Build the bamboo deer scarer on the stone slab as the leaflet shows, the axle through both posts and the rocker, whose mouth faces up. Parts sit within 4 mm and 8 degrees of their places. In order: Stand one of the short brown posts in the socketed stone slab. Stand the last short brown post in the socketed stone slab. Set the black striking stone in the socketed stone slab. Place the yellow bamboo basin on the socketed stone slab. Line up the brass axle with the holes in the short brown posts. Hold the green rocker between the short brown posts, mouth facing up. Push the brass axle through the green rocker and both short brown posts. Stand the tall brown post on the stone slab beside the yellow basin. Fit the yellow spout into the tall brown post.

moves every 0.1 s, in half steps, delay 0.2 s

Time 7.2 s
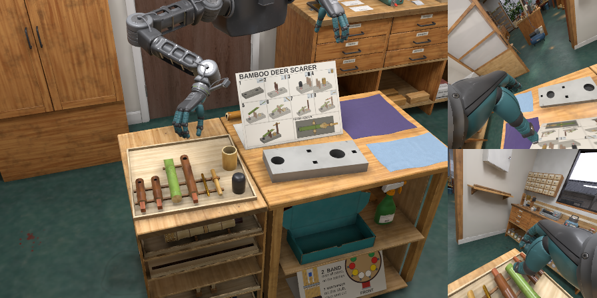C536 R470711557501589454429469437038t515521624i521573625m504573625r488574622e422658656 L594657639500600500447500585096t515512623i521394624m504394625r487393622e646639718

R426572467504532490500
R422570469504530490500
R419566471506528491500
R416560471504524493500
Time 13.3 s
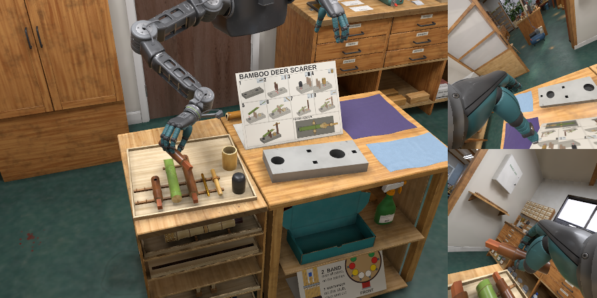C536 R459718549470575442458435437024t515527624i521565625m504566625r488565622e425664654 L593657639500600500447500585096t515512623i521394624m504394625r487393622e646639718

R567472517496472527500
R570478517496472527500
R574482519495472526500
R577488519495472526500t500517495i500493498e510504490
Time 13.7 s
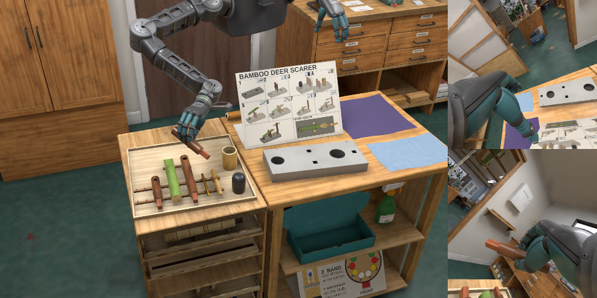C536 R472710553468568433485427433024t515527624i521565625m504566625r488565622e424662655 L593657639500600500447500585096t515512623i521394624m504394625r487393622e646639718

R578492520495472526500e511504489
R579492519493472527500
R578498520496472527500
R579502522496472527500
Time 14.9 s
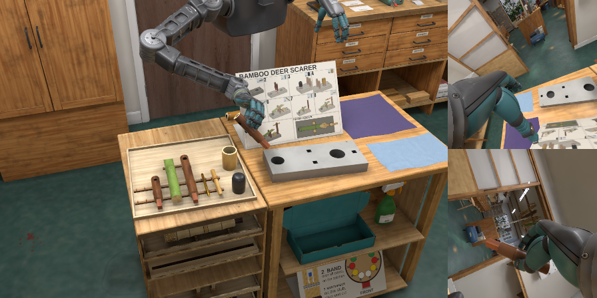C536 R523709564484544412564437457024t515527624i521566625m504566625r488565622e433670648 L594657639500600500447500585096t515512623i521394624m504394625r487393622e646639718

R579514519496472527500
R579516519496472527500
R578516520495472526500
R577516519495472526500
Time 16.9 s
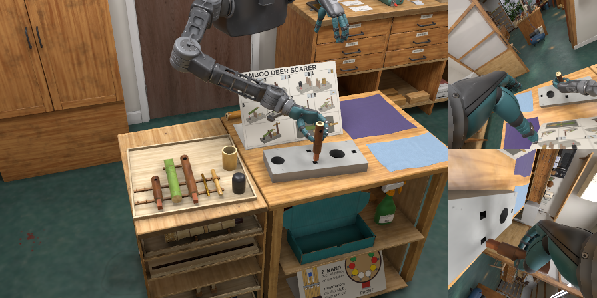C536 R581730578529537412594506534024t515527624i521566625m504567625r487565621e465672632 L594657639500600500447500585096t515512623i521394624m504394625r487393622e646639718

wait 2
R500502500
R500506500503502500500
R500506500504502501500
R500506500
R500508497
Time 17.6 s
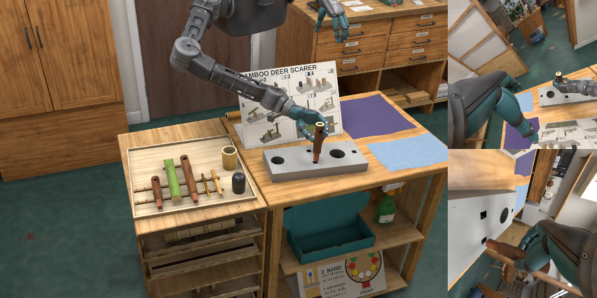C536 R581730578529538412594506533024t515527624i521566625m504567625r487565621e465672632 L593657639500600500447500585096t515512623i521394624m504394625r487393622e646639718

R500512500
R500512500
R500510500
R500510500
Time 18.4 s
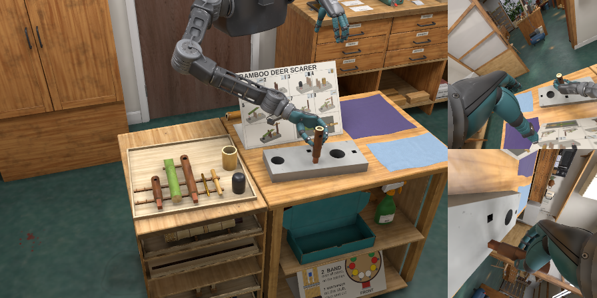C536 R581735578528539412594506533024t515527624i521566625m504567625r487565621e466674633 L593657639500600500447500585096t515512623i521394624m504394625r487393622e646639718

R500512500
R500512500
R500510500
R500510500e507502498
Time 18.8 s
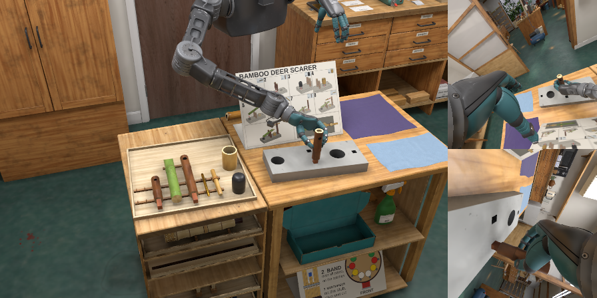C536 R580737578528539412594506533024t515527624i521566625m504567625r487565621e466676633 L593657639500600500447500585096t515512623i521394624m504394625r487393622e646639718

R500512500
R500512500
R500512500
R500510500
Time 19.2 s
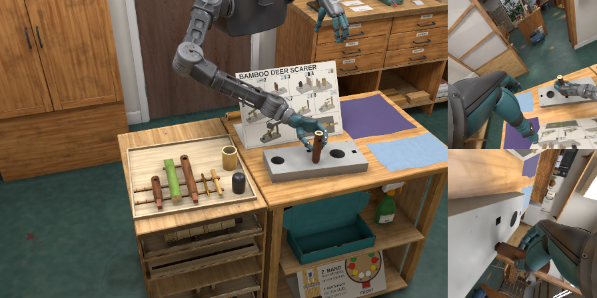C536 R581739578528539412594506533024t515527624i521566625m504567625r487565621e467677633 L593657639500600500447500585096t515512623i521394624m504394625r487393622e646639718

R500508500
hold
hold
Rt499513497i499494499m500498500r501498499
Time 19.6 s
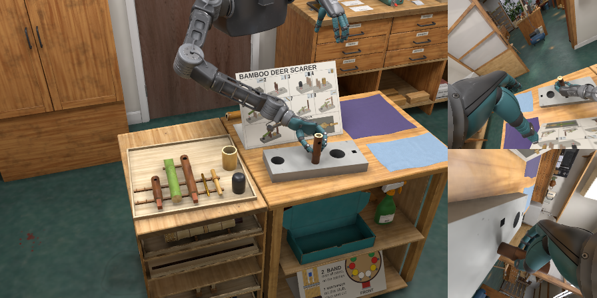C536 R581742578528539412594506533024t515527624i521566625m504567625r487565621e467679634 L593657639500600500447500585096t515512623i521394624m504394625r487393622e646639718

Rt500504499i500498500m500499500r500499500
Rt500499500i500501500m500501500r500501500
Rt500497500i501503500m500503500r500503500
Rt500495500i500505500m500505500r500505500
Rt500492500i500508500m500507500r500509500
Rt500494500i500505500
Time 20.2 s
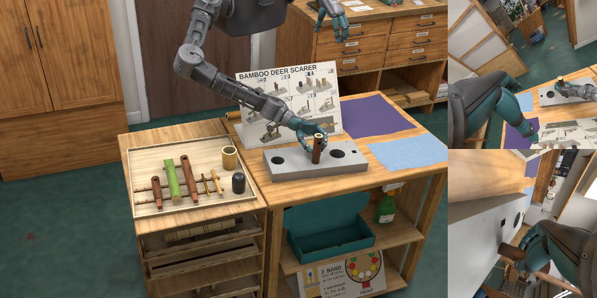C536 R580742578528539412594506533029t515525624i522568625m504569625r487567621e467679634 L593657639500600500447500585096t515512623i521394624m504394625r487393622e646639718

Rt500497500i500503500
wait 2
R500498503
R495488520500502500500
R486474537501502499500
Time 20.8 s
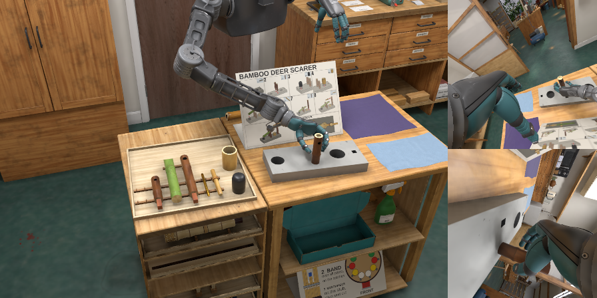C536 R580742578528539412594506533042t515518624i521574625m504575625r487575621e467679634 L593657639500600500447500585096t515512623i521394624m504394625r487393622e646639718

R482444533503508491500
R482418516504514484500
R479402499504518479500
R472398492504522473500e458476509
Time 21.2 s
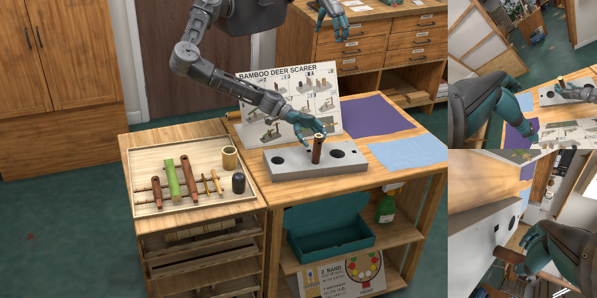C536 R578736583527539412595503531042t515518624i521575625m504575625r487575621e463676634 L593657639500600500447500585096t515512623i521394624m504394625r487393622e646639718

R460408489505524472500e458480512
R455418486505524472500e458486515
R450432485504524470500e458492518
R447440485504524470500
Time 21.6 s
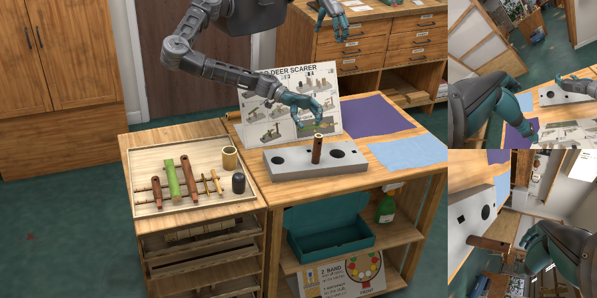C536 R572715582520538410598485516042t515518624i521575625m504575625r487575621e454671636 L593657639500600500447500585096t515512623i521394624m504394625r487393622e646639718

R445448485505524469500
R443454484505524472500
R446462484505524474500
R452470484504520476500
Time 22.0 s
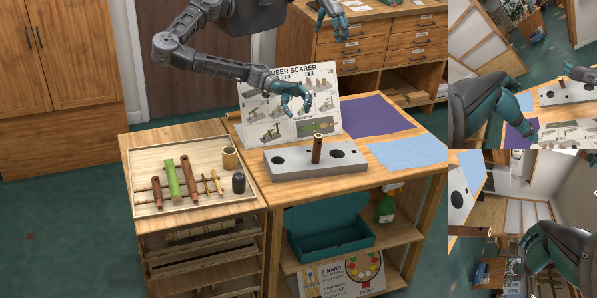C536 R561702579512538408593464498042t515518624i521575625m504575625r487575621e445669640 L594657639500600500447500585096t515512623i521394624m504394625r487393622e646639718

R462478488503516480500
R472486492501512487500
R484492496
R496496499500502497500
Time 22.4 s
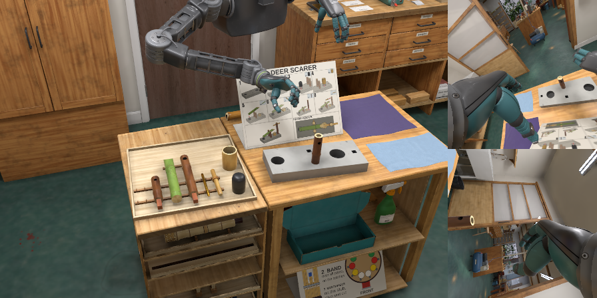C536 R550695576506540408584448483042t515518624i521575625m504575625r487575621e439668643 L593657639500600500447500585096t515512623i521394624m504394625r487393622e646639718

hold
hold
R496500499501506496500t500502500r500498500
R491498497503512489500t501507500i500497500m500498500
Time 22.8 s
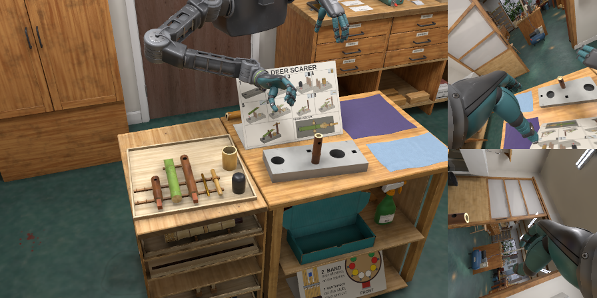C536 R548694575505540408582446480042t515518624i521575625m504575625r487575621e439668643 L594657639500600500447500585096t515512623i521394624m504394625r487393622e646639718

R480500495504516479500t500501500i499500500m500499500
R467506491505520474500i500499500m500499500
R455512486504524473500t500498500
R449516484505524472500
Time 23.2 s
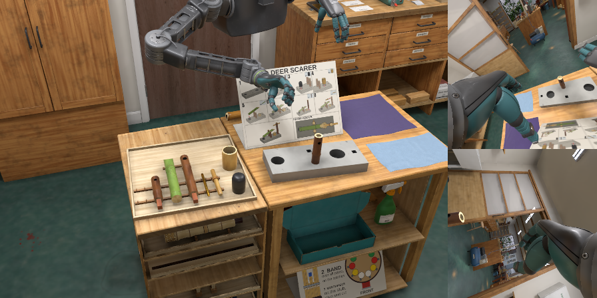C536 R546694575501541409575440474036t515522624i521573625m504574625r487574621e439669643 L594657639500600500447500585096t515512623i521394624m504394625r487393622e646639718

R445520482505524472500e490502507
R439522482505524472500e490498507
R435524481505526472500
R433528480505526472500
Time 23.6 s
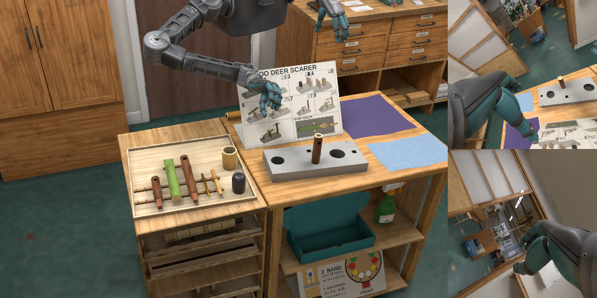C536 R535698572495546411556428460038t515520624i521573625m504574625r487574621e437671645 L593657639500600500447500585096t515512623i521394624m504394625r487393622e646639718

R433530480505524472500
R432528478505524472500
R429530478505526472500
R428532477505526472500
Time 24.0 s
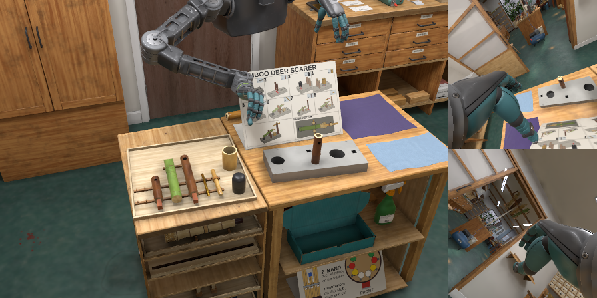C536 R521703568489551414531420449038t515520624i521573625m504574625r487574621e435671647 L594657639500600500447500585096t515512623i521394624m504394625r487393622e646639718

R428532480507524470500
R426532478507524470500
R426534478505524472500
R426534478505526472500
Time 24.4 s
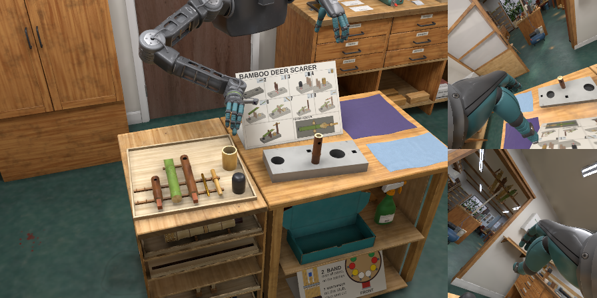C536 R506710563486557419504419442038t515520624i521573625m504574625r487574621e432671649 L594657639500600500447500585096t515512623i521394624m504394625r487393622e646639718

R429534478507526473500
R428534477507524473500e494492503
R426534478505524472500e494492503
R426534478505526472500e493494504
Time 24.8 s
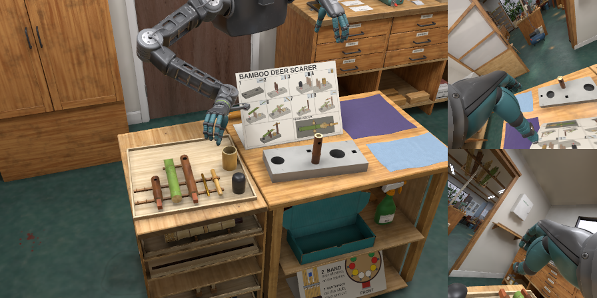C536 R490717559485564424476423440038t515520624i521573625m504574625r487574621e430671651 L593657639500600500447500585096t515512623i521394624m504394625r487393622e646639718

R428538480505524472500e496498504
R429536478505524472500e496498504
R428536480507524470500e496494501
R429536478507524470500e497496500
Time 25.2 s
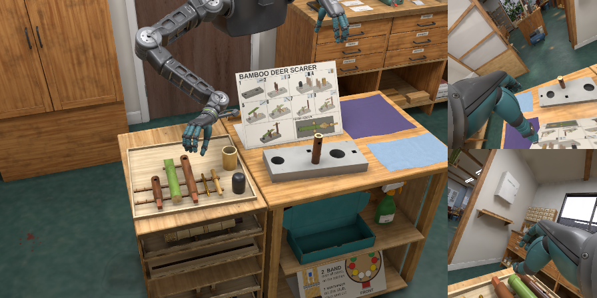C536 R475725554486570430451433444038t515520624i521573625m504574625r487574621e429669652 L593657639500600500447500585096t515512623i521394624m504394625r487393622e646639718

R430534480505526472500e499500501
R432534481507526473500
R436536482507524473500
R439534482505524472500
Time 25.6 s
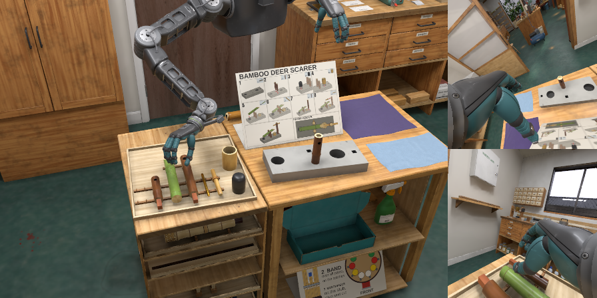C536 R459733550489575435428449453038t515520624i521573625m504574625r487574621e428669652 L593657639500600500447500585096t515512623i521394624m504394625r487393622e646639718

R445534485507524470500
R450532485505524472500
R462528488505522474500
R474526492505520477500
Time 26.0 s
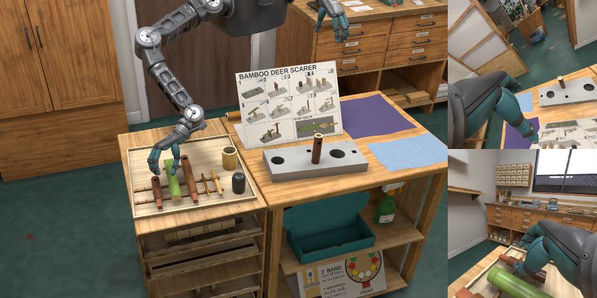C536 R446740546495580440412468465038t515520624i521573625m504574625r487574621e428670652 L593657639500600500447500585096t515512623i521394624m504394625r487393622e646639718

R484530496504512487500
R490534499503506494500
R497526500
hold
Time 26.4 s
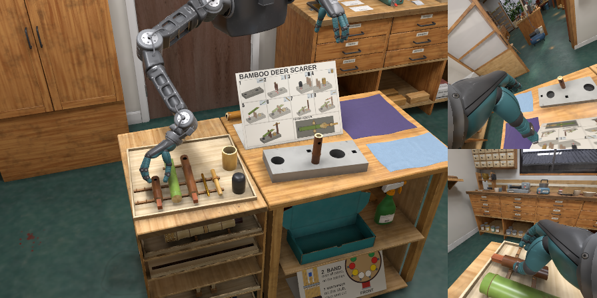C536 R440747544499582443404483477038t515520624i521573625m504574625r487574621e430672651 L593657639500600500447500585096t515512623i521394624m504394625r487393622e646639718

R500502500
hold
hold
hold
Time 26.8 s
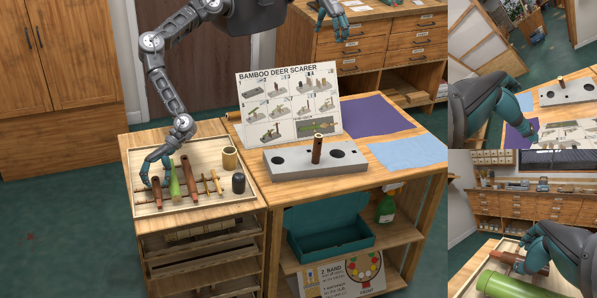C536 R440750544499582443404484478038t515520624i521573625m504574625r487574621e431673651 L593657639500600500447500585096t515512623i521394624m504394625r487393622e646639718

R499508501
R497516503
R496522501
R499520499
R499518499
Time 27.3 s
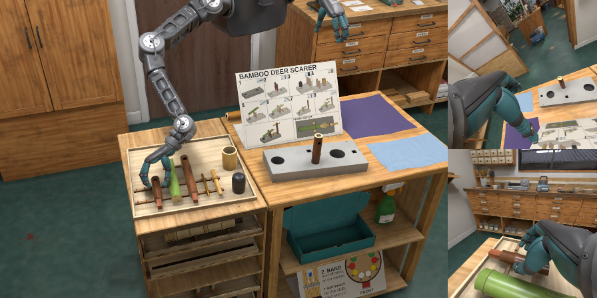C536 R440752545499582443404484478038t515520624i521573625m504574625r487574621e432674651 L593657639500600500447500585096t515512623i521394624m504394625r487393622e646639718

R497516500
R497512500
hold
hold
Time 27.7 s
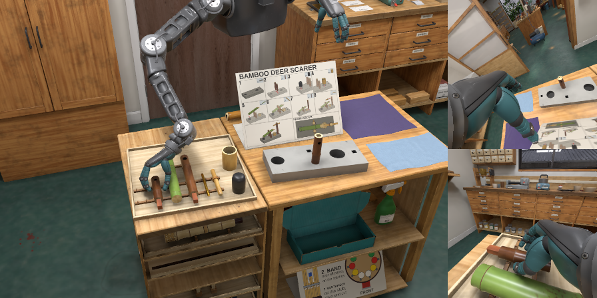C536 R439756545499582443404484478038t515520624i521573625m504574625r487574621e433676650 L593657639500600500447500585096t515512623i521394624m504394625r487393622e646639718

hold
Rt500505500i500495500m500495500r500495500
hold
Rt500505500i500495500m500495500r500495500
Rt500504500i500495500m500495500r500495500
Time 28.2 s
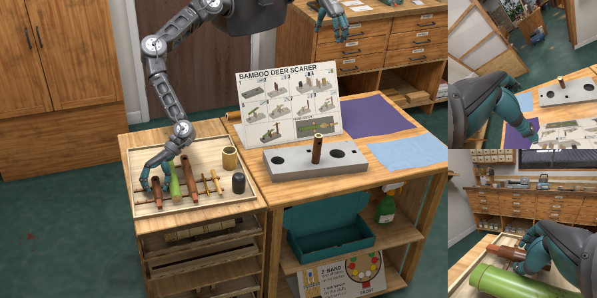C536 R439756545499582443404484478036t515521624i521572625m504573625r487572621e433677650 L593657639500600500447500585096t515512623i521394624m504394625r487393622e646639718

Rt500504500i500495500m500495500r500495500
Rt500499500i500499500m500498500r500495500
Rt500507498i499497499m500499499r500496500
Rt501514496i499494498m500498498r500498500
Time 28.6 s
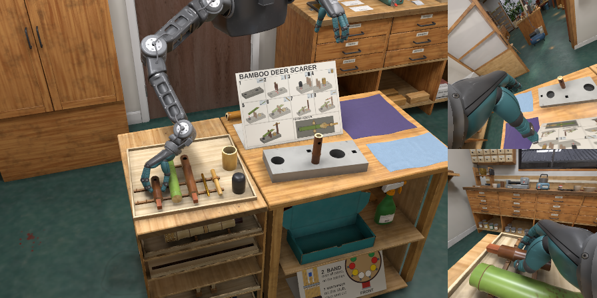C536 R439756545499582443404484478026t515525625i521566626m504567626r487566622e433677650 L593657639500600500447500585096t515512623i521394624m504394625r487393622e646639718

Rt501519494i499491497m500496498r500498499
Rt501517495r500497499
R500490500m500495499
R499470501
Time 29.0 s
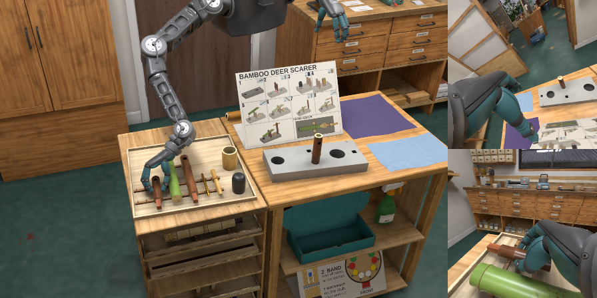C536 R439756545500582443404484478024t516527624i521566625m504567625r487564622e433677650 L594657639500600500447500585096t515512623i521394624m504394625r487393622e646639718

R503446500t500516496i500490498
R511430503501498501500
R534428508500496503500
R564438518499492507500
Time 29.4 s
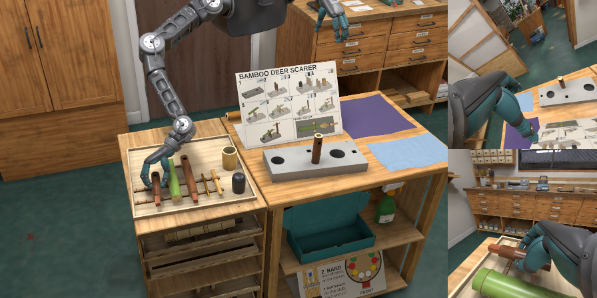C536 R439750545499582443404484478024t516527624i520566625m504566625r487563622e431674651 L593657639500600500447500585096t515512623i521394624m504394625r487393622e646639718

R588450524497488511500
R597458527497486514500
R597460527497486514500e514498486
R597460527497484514500e515502487
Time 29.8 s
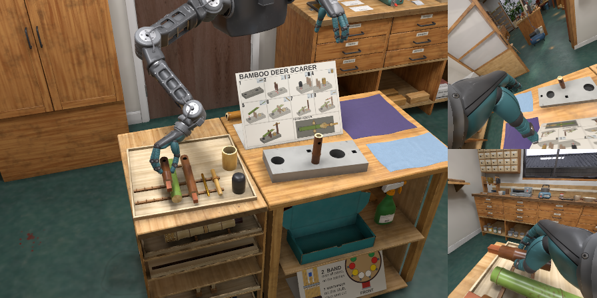C536 R451737548498582443406479473024t516527624i521565626m504566625r487563622e429669652 L593657639500600500447500585096t515512623i521394624m504394625r487393622e646639718

R597458527496482516500e520510486
R595464528496480518500e518512487
R597462527496478521500
R597460527496478521500
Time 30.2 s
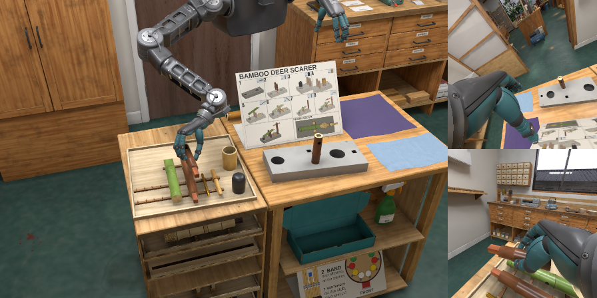C536 R472729554496580441413468463024t516527624i521565626m504566625r487563622e432670649 L593657639500600500447500585096t515512623i521394624m504394625r487393622e646639718

R595460528496476521500t499517495i500491497r501498499
R595462528496474524500
R587466526496476524500
R575472523496478521500
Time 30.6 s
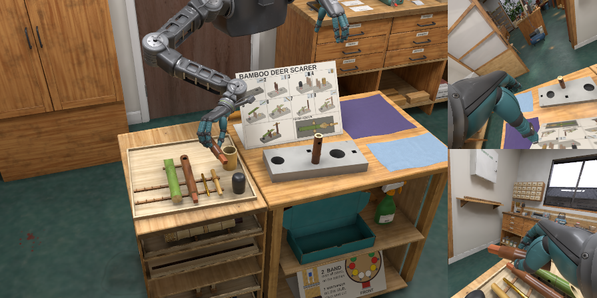C536 R492720560494578437426454451024t516527624i521565626m504566625r487563622e437673646 L594657639500600500447500585096t515512623i521394624m504394625r487393622e646639718

R558478518496480518500
R543484514497484514500e515498490
R526488508497490509500
R513494504
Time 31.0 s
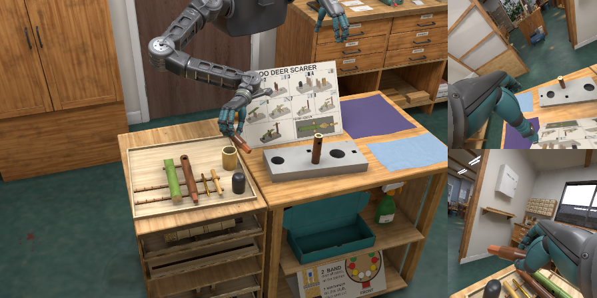C536 R508714565492575434443442441024t515527624i521565625m504566625r488563621e443676643 L594657639500600500447500585096t515512623i521394624m504394625r487393622e646639718

hold
hold
hold
R501476499499494504500
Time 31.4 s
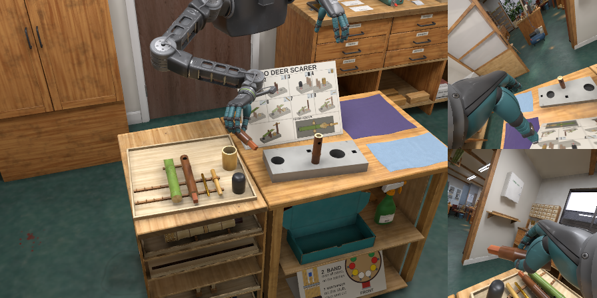C536 R512712566492574433448439440024t515527624i521565625m504566625r488563621e444675642 L593657639500600500447500585096t515512623i521394624m504394625r487393622e646639718

R504450501499488510500
R511434506497482517500
R517432508496478521500
R526436511496474524500
